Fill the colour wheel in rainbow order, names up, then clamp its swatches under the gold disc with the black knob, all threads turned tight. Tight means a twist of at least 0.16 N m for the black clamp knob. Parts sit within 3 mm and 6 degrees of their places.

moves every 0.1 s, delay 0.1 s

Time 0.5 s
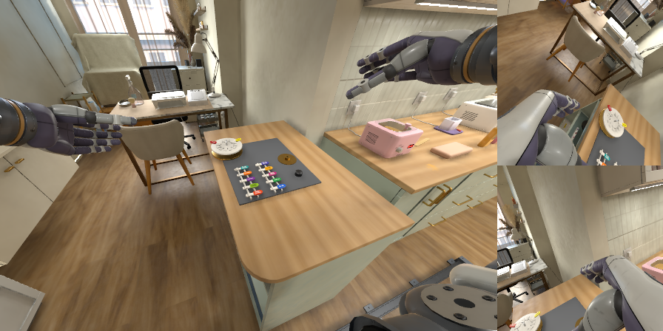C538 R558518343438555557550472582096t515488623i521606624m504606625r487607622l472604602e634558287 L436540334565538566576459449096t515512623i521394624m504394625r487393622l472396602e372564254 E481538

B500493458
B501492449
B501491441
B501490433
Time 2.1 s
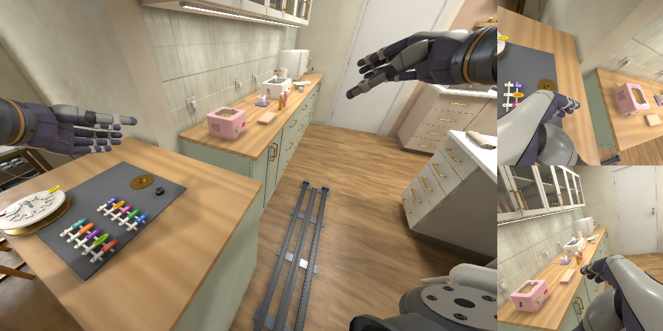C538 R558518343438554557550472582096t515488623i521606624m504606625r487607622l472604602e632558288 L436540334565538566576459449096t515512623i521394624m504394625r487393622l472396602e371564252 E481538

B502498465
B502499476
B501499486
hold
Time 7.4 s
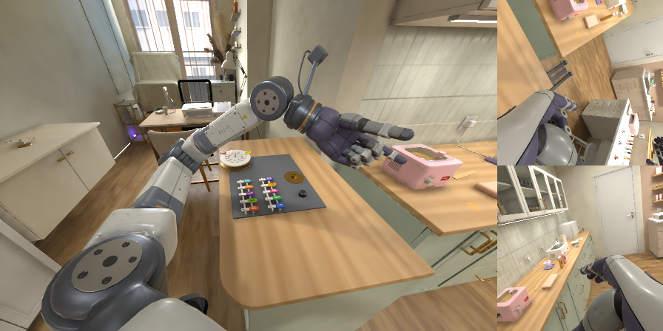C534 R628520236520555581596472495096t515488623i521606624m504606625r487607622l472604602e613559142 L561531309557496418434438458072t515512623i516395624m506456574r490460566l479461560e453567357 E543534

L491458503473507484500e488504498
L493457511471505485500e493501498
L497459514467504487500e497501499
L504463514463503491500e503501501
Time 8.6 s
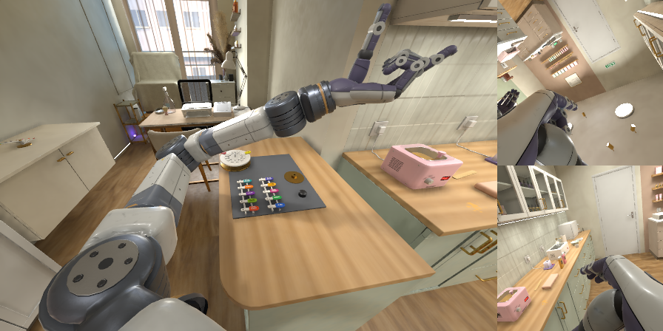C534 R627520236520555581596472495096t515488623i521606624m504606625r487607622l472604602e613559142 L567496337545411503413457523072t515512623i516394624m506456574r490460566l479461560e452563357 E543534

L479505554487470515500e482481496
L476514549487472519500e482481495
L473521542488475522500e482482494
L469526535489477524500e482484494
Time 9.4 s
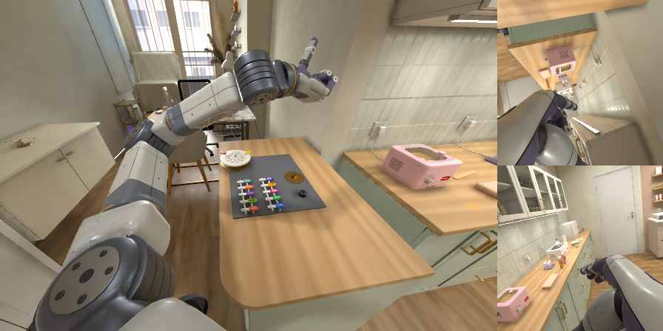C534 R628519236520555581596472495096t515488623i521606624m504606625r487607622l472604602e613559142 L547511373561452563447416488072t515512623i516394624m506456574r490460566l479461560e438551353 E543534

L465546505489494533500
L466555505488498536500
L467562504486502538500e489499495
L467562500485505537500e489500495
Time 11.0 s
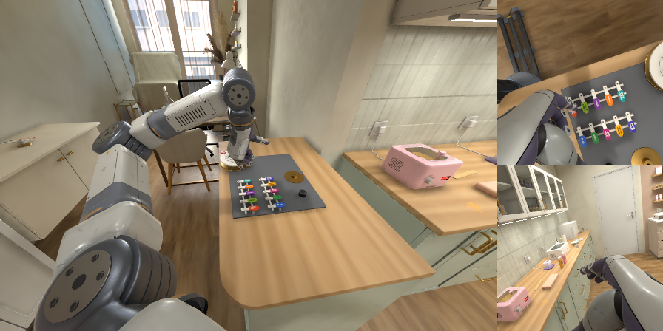C534 R627519236520555581596472495096t515488623i521606624m504606625r487607622l472604602e613559142 L507570367558570541567430524072t515512623i516394624m506456574r490460566l479461560e425551347 E543534

hold
L499501502499494500500t500491502i500509502
L498503505497487500500t500488501i500511501
L497507509495480499500t500488501i500512501
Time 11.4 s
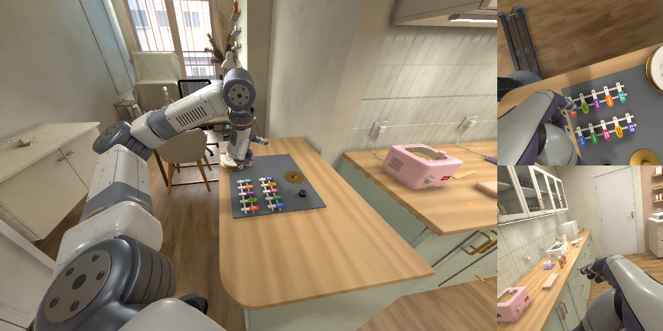C534 R628519236520555581596472495096t515488623i521606624m504606625r487607622l472604602e613559142 L507570368556570544566430528065t515508624i516400625m506456574r490460566l479461560e425551347 E543534

L495510513494477498500t500489500i500511500e500498500
L493512517493475497500t500497500i500505500e498499499
L491513519494473496500t500482500i500519500m500500498r500499498l500500498e498502499
L491514520494473495500t500496500i500503500m500501500r500499500l501500500
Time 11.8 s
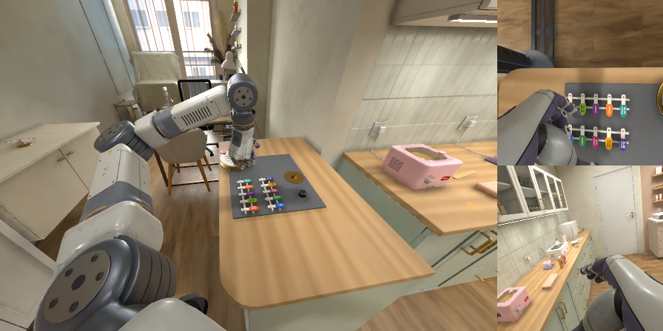C534 R628519236520555581596472495096t515488623i521606624m504606625r487607622l472604602e613559142 L504575374542573553550432553047t515496625i516412625m506456574r490460566l479461560e426551348 E543534

L492514520495474495500m500500501
L492514520495474495500r500500501l500500501
L492513520496474494500
L491513520496474493500
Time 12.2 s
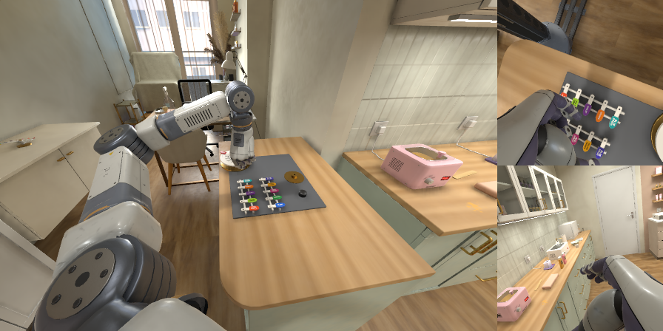C534 R627519236520555581596472495096t515488623i521606624m504606625r487607622l472604602e613559142 L500580382526575561522434572041t515492625i516415626m506456574r490459566l479461560e425553347 E543534

L491513519497474493500
L492512518498474494500
L494511517499475494500
L496508512499478494500
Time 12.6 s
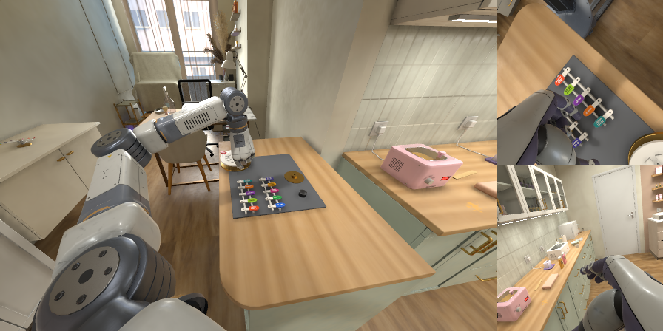C534 R628519236520555581596472495096t515488623i521606624m504606625r487607622l472604602e613559142 L496585390509576564488437576042t515492625i516415626m506456575r490459566l478461560e423555346 E543534

L498505507500483495500
L499501503500490497500
hold
L500500500
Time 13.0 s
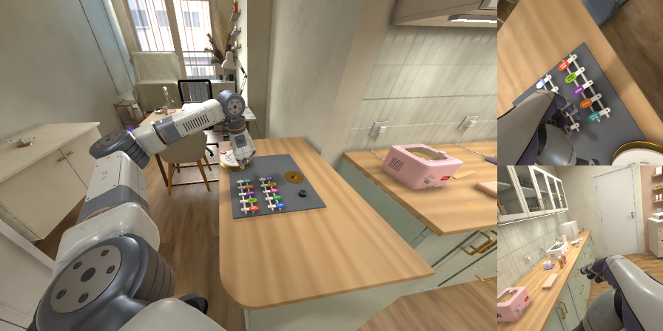C534 R628519236520555581596472495096t515488623i521606624m504606625r487607622l472604602e613559142 L495587393500576565469439572042t515492625i516415626m506456575r490459566l478461560e422556346 E543534

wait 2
L502496498496502498500t500488500i500512500
L504493496491504497500
L507497493487506496500t500489500i500511500
L509505490484506495500t500490500i500511500
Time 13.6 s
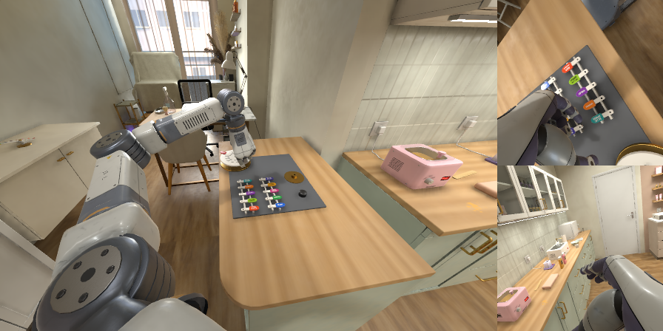C534 R628519236520555581596472495096t515488623i521606624m504606625r487607622l472604602e613559142 L496586392504580560469443577030t515484625i516423626m506456575r490459566l478461560e423556346 E543534

L510512488483506495500t500491500i500505500
L511516488483507495500t500497500i499506500e508501504
L511520487483507496500t500499500i499502500
L512521488483507496500t500494498i500509498m500500499r500500499l501500499
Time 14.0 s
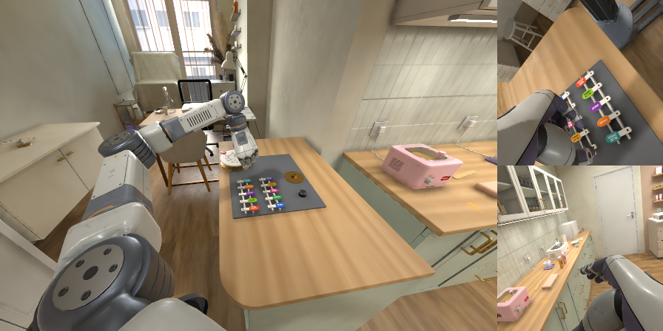C534 R628519236520555581596472495096t515488623i521606624m504606625r487607622l472604602e613559142 L500590387514591540474464590016t515474625i516432626m506456575r490459566l478461560e426556348 E543534

L511525488483506496500t500497500i500501500r500501500l501500500
L510526490483506496500
L508525493485506497500
L505521496488505498500i500499500m500500501
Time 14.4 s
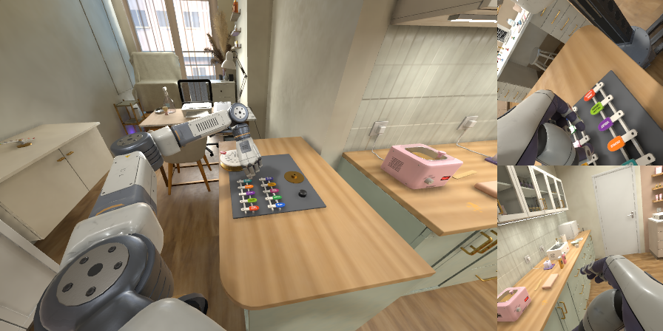C534 R628519236520555581596472495096t515488623i521606624m504606625r487607622l472604602e613559142 L505600381522596516481488597011t515472624i515435626m506456574r490460566l479461559e430559350 E543534

L503513498
L501505499
L500500499500500500500
Lr500499500
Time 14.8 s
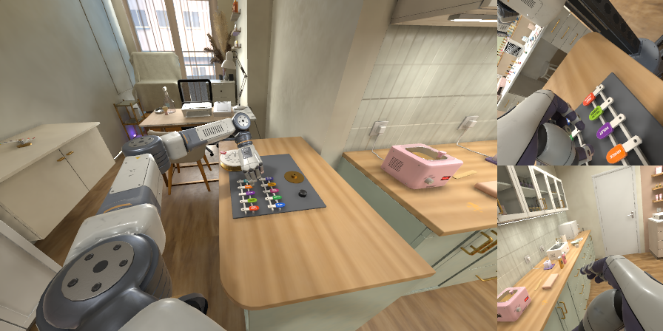C534 R628519236520555581596472495096t515488623i521606624m504606625r487607622l472604602e613559142 L506606379524597504485499599012t515472625i515434626m506456575r490460566l479461560e434561352 E543534

hold
L500502501
L500504500
L500507498
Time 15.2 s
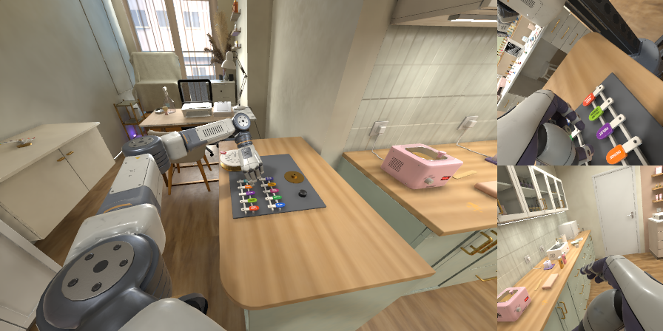C534 R628519236520555581596472495096t515488623i521606624m504606625r487607622l472604602e613559142 L506606379524597504485499599012t515472625i515434626m506456575r490460566l479461560e434561352 E543534

L500509497
L500511497
L501513497499500500500
L501514497
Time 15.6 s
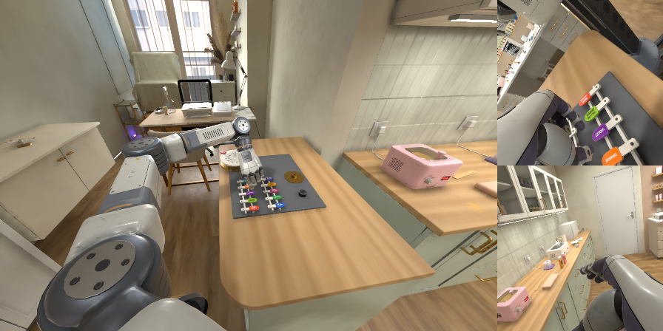C534 R628519236520555581596472495096t515488623i521606624m504606625r487607622l472604602e613559142 L506610378524597504485499599012t515472625i515434626m506456575r490460566l479461560e433563351 E543534

L501514497
L500513497
L500512498
L500510499e500500500
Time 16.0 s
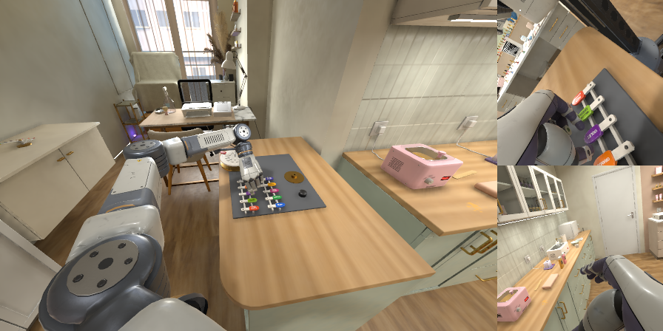C534 R628519236520555581596472495096t515488623i521606624m504606625r487607622l472604602e613559142 L507616377524597503485500599012t515472625i515434626m506456575r490460566l479461560e433564351 E543534

L500508500e500498500
L500505501500499499500t500494500i500505500
hold
L500501500500500499500t500494500i500505500
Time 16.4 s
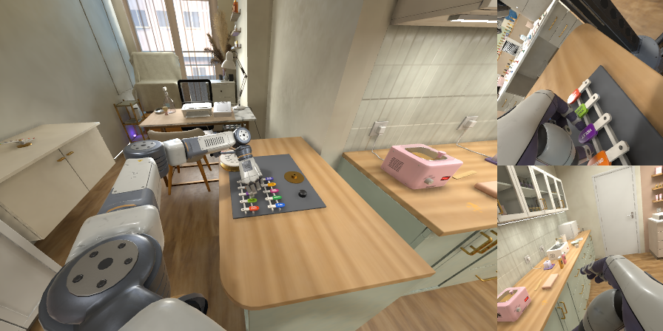C534 R627520236520555581596472495096t515488623i521606624m504606625r487607622l472604602e613559142 L507619377524597503485500599009t515470625i515436626m506456575r490460566l479461560e433564351 E543534

L500500500t500498499i500502499
Lt501494498i501506498m500500498r500500498l500500499
Lt501492497i501508497m500500497r500500497l500500497
hold
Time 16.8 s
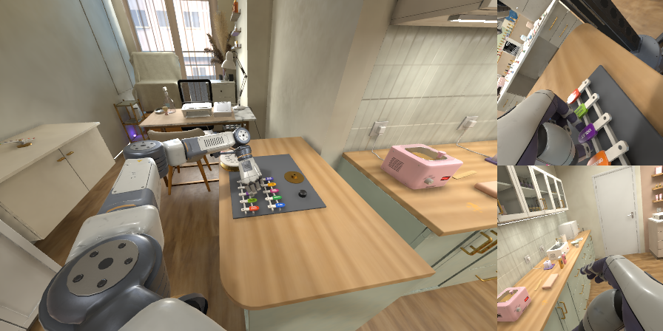C534 R628520236520555581596472495096t515488623i521606624m504606625r487607622l472604602e613559142 L507619377525597503485501599006t515468625i515438625m506456574r490460565l479461559e432564351 E543534

Li501507498m500500497r500500497l501500497
Lm500500497r500500497l501499498
L500499500m500500497l501499498
L499493501500499500500t500494499i501506499m500500497r500500497l500500498
L498487502500497500500i501505499m500500497r500499498l500500498
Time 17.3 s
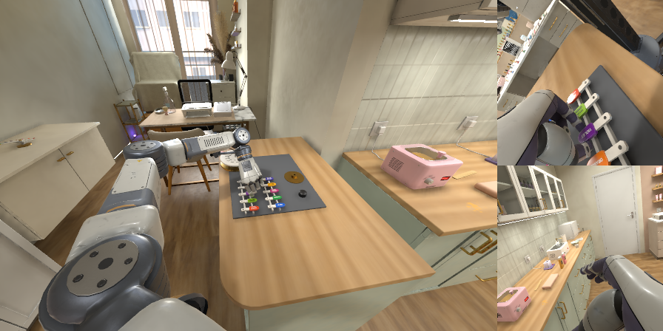C534 R628519236520555581596472495096t515488623i521606624m504606625r487607622l472604602e613559142 L507619377525597503485501599005t515468624i516439625m506456570r490460561l479460555e432564351 E543534

L496486504500491500500t500495499m500500497l500499499
L494489507500483500500
L491490511500474499500m500501500
L488490514500468499500i500505499m500500501
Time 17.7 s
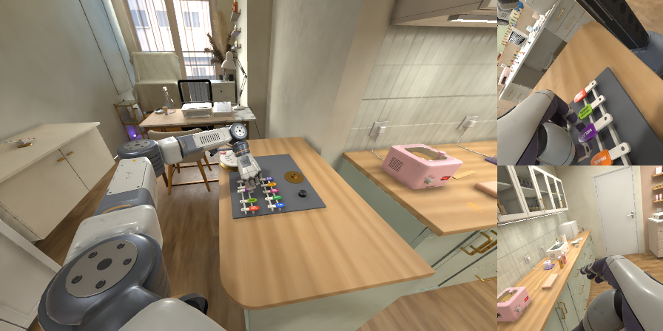C534 R628520236520555581596472495096t515488623i521606624m504606625r487607622l472604602e613559142 L505614379524597506473500596006t515468625i516438626m506456566r490459559l479459554e429563350 E543534

L486490516501464499500l500501501
L486489518501461499500
L485490519501461499500r500500501
L485491520501461499500
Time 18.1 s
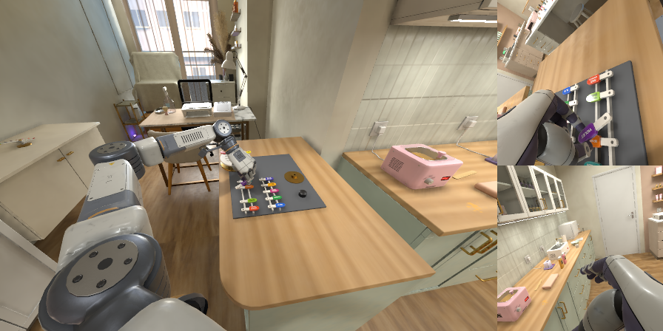C534 R628519236520555581596472495096t515488623i521606624m504606625r487607622l472604602e614559142 L500610386519596518431500572006t515468625i515438626m506456567r490459559l479460554e417562343 E543534

L485491520501461499500m500500501
L485491520501461499500
L485493521501461500500
L485494522501460500500
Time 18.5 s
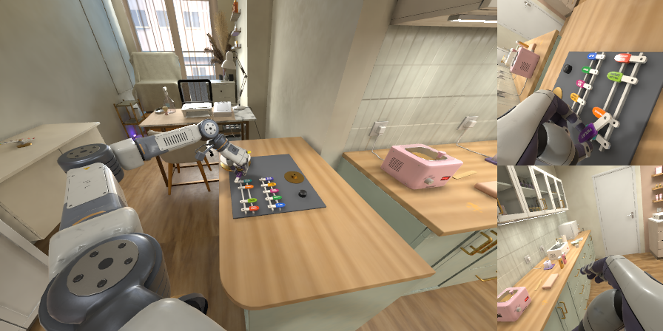C534 R628519236520555581596472495096t515488623i521606624m504606625r487607622l472604602e613559142 L493606394508596527403500525006t515468625i515438626m507456568r490459560l478460555e408560336 E543534

L486494522501460500500
L486494521502461500500
L485495521501460500500
L485495522501460500500
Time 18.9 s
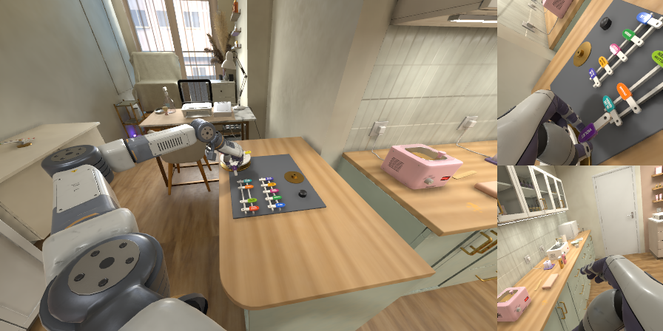C534 R628519236520555581596472495096t515488623i521606624m504606625r487607622l472604602e613559142 L487604403492596528404500471006t515468625i515438626m507456568r490459560l478460555e405559333 E543534

L486496522501460501500
L486497523501460501500
L486498523501460501500
Re499500500 L486499522501460501500e523501519
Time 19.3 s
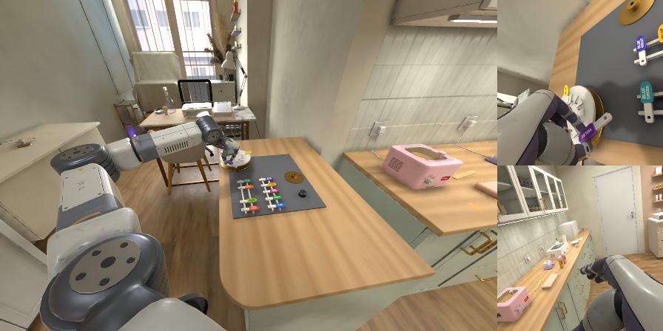C534 R628519236520555581596472495096t515488623i521606624m504606625r487607622l472604602e613559142 L480602412478595520434501425006t515468625i515438626m507456568r490459560l478460555e408560336 E543534

L486501521500460502500e527501522
L486501520500460502500e530501523
L487504519500459502500e534502523
L488505518500461502500e536500522
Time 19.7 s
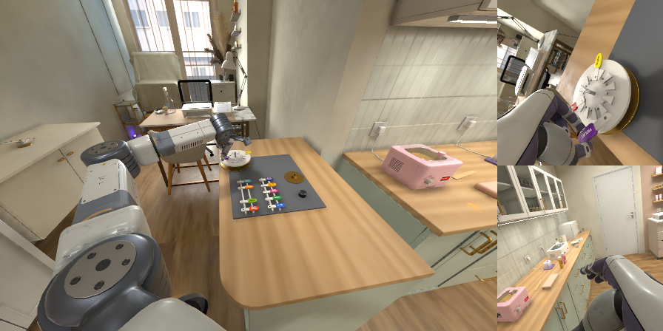C534 R627520236520555581596472495096t515488623i521606624m504606625r487607622l472604602e613559142 L474602420469595506484501401006t515468625i515438626m507456568r490459560l478460555e418561344 E543534

L490507516499463502500
L491509512499466502500
L494511508500472501500
L497510504500479501500
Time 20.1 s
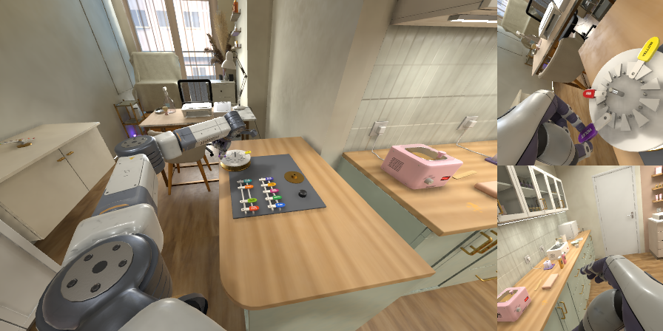C534 R628519236520555581596472495096t515488623i521606624m504606625r487607622l472604602e613559141 L470604426469594489535501406006t515468625i515438626m507456568r490459560l478460555e432561351 E543534

L499507502500488501500
L500502500
hold
hold
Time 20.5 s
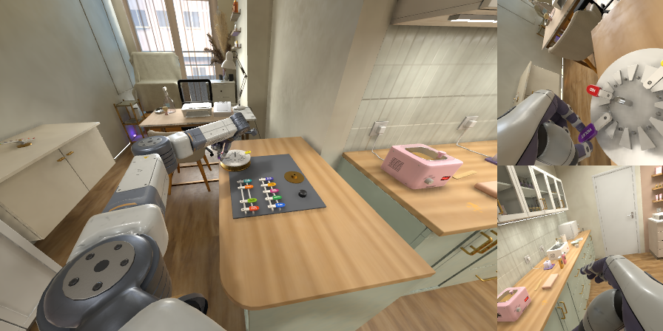C534 R627519236520555581596472495096t515488623i521606624m504606625r487607622l472604602e613559141 L469607427471594483553501415006t515468625i515438626m507456568r490459560l478460555e438562353 E543534

hold
L500501500
L499502500502501498500
L499503500503501498500
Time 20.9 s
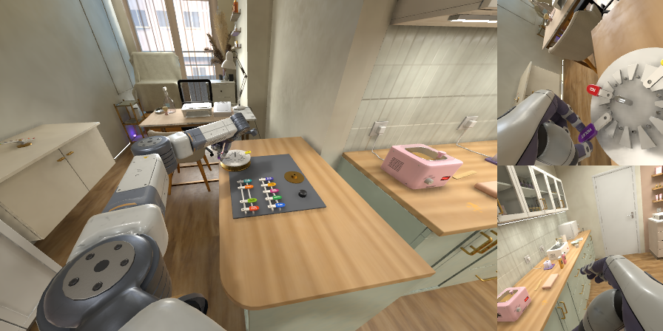C534 R627519236520555581596472495096t515488623i521606624m504606625r487607622l472604602e613559141 L469607427471594484552501415006t515468625i515438626m507456568r490459560l478460555e438562353 E543534

L499504500
L500506500
L500507500
L500506500
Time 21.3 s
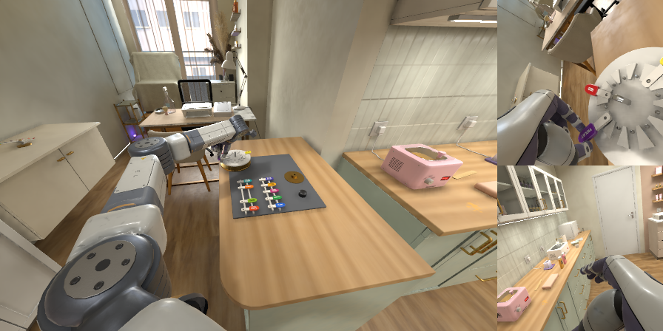C534 R628519236520555581596472495096t515488623i521606624m504606625r487607622l472604602e613559141 L469609427472595486552503414006t515468625i515438626m507456568r490459560l478460555e436563353 E543534

L500505500
L500504500
hold
L500501500
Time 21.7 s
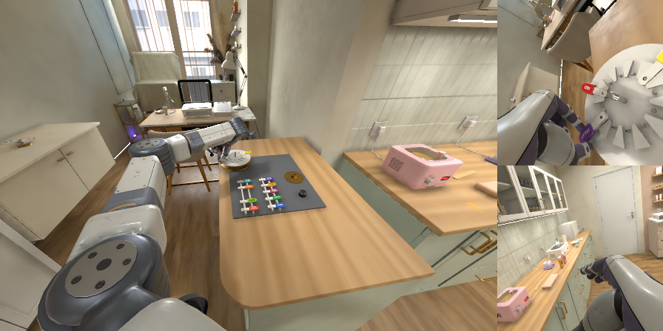C534 R628519236520555581596472495096t515488623i521606624m504606625r487607622l472604602e613559141 L469611427472595486552503414006t515468625i515438626m507456568r490459560l478460555e436564353 E543534

hold
hold
Lt501498499i501503499
Lt500499500i500501500
Lt500502500i500498500
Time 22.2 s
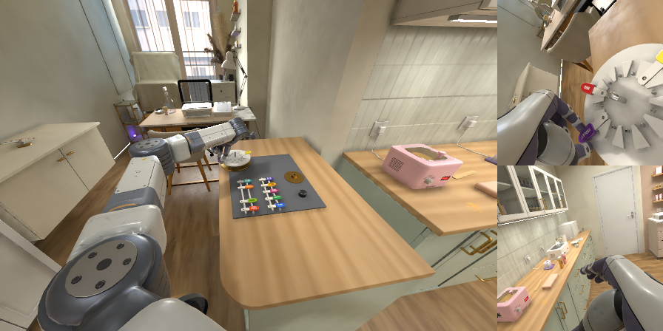C534 R628519236520555581596472495096t515488623i521606624m504606625r487607622l472604602e613559141 L469611427472595486552503414006t515468624i516438626m507456568r490459560l478460555e436564353 E543534

Lt500504500i499496500
Lt500504500i500495500
hold
Li500499500m500500502r500500502l500500502
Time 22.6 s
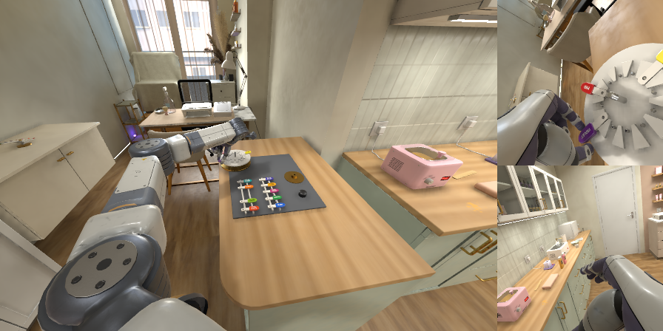C534 R628519236520555581596472495096t515488623i521606624m504606625r487607622l472604602e613559141 L469611427472595486552503414012t515472625i515434626m507456568r490459560l478460555e436564353 E543534

L500495500l500500503
L500487500m500500502
L502482499500502500500m500500502r500500502
L505482496500506500500m500500502l500500502
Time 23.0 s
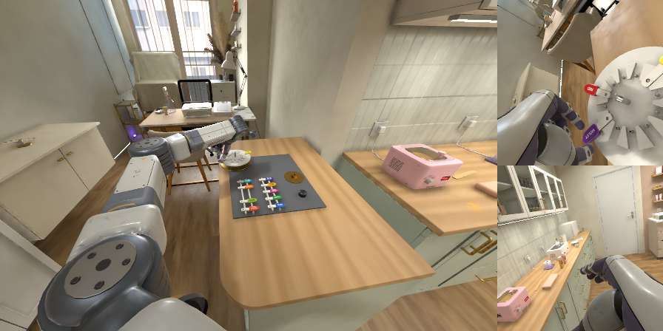C534 R628519236520555581596472495096t515488623i521606624m504606625r487607622l472604602e613559141 L469608427472595486551503414013t515473625i515433626m507456570r490459562l478460557e436563353 E543534

L509485493500513500500m500500502r500500502
L513488490500520500500m500500502r500500502
L517490487500527500500l501501501
L521492483499533499500m500500502r500501501
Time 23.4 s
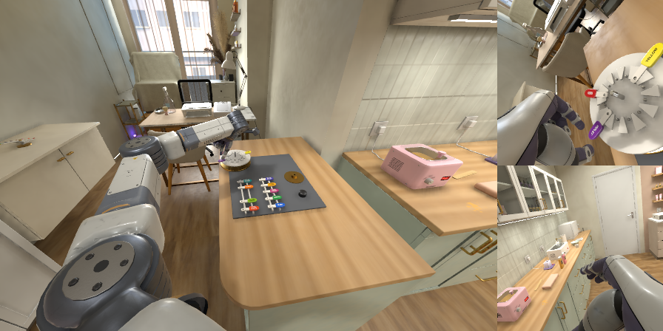C534 R628519236520555581596472495096t515488623i521606624m504606625r487607622l472604602e613559141 L473602424470595492532503405013t515473625i515433626m507456573r490459565l478460559e432562351 E543534

L523494481499537499500r500501501e473496487
L524495480499538499500e474496487
L525497480499538499500e477497487
L526499479499538498500e480499487
